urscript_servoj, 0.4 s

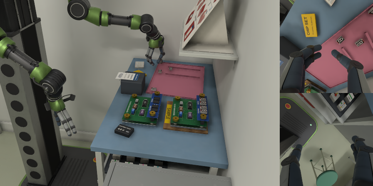R joints 1 -37 91 19 -71 31, 147 -205 783, 26 -13 -96, 70 -65 28, 126, tips 0 -75 146, 12 74 147, -12 74 147. L joints 9 -3 87 -24 -52 -140, 481 319 893, -2 -2 -100, 76 65 -3, 25, tips 0 22 146, 12 -20 146, -12 -20 147. Torso joints 827. Base. Camera 600 -1062 1503, -13 85 -51, 99 15 2
servoj([0.0153, -0.6493, 1.5938, 0.3396, -1.2406, 0.5348]) # right
rq_move(0) # right
set_thumb([0.000, -0.075, 0.146]) # right
set_index([0.012, 0.074, 0.147]) # right
set_middle([-0.012, 0.074, 0.147]) # right
servoj([0.1624, -0.0512, 1.5153, -0.4112, -0.9074, -2.4371]) # left
rq_move(204) # left
set_thumb([0.000, 0.022, 0.146]) # left
set_index([0.012, -0.020, 0.146]) # left
set_middle([-0.012, -0.020, 0.147]) # left
set_torso([0.827])
set_base([0.000, 0.000, 0.0000])

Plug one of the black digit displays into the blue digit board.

servoj([0.0143, -0.6489, 1.5929, 0.3396, -1.2400, 0.5359]) # right
servoj([0.4310, 0.1471, 1.2124, -0.4331, -0.7960, -2.4351]) # left
set_middle([-0.012, -0.021, 0.147]) # left
set_base([0.000, 0.000, -0.0001])
